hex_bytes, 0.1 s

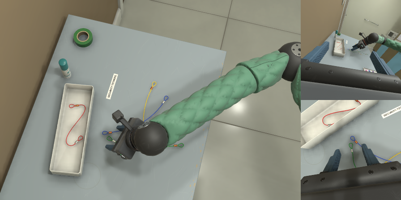R -91 1358 428, -50 82 27, 47 -1 89, 56. L -282 1153 79, 27 7 96, 96 -14 -26, 110. Camera 2251, 1 93 38, 100 -1 0

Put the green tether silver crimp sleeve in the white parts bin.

7F07FD8398157F2800D0F800800800800800800000
